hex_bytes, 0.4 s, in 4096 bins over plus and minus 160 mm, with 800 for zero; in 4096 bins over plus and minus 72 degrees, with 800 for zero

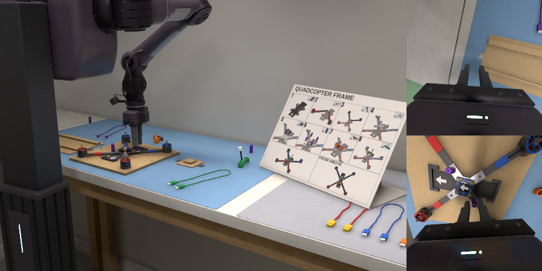R -239 440 1522, 0 100 0, 31 0 95, 19. L -663 362 1728, -9 92 37, 88 25 -41, 22. Base. Camera 494, 0 26 96, 100 1 0

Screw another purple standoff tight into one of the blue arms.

8038067FE7F58007EEFEE800800800800800800CBD800800800
